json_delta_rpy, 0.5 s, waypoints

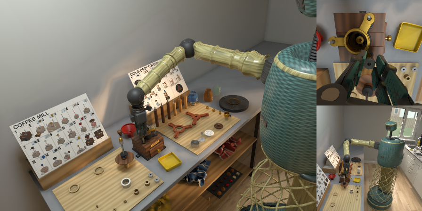R 763 -219 171, 1 -1 -100, -43 90 -1, 23. Base. Camera 585 813 968, 6 -85 -52, -99 0 -11

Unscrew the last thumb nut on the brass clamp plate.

{"arm": {"position": {"x": -0.1, "y": -0.1, "z": 0.2}, "rotation": {"roll": 0.3, "pitch": -0.3, "yaw": -42.7}, "grip": 0.34}, "base": {"forward": 0.1, "left": 0.0, "turn_left": 0.0}}
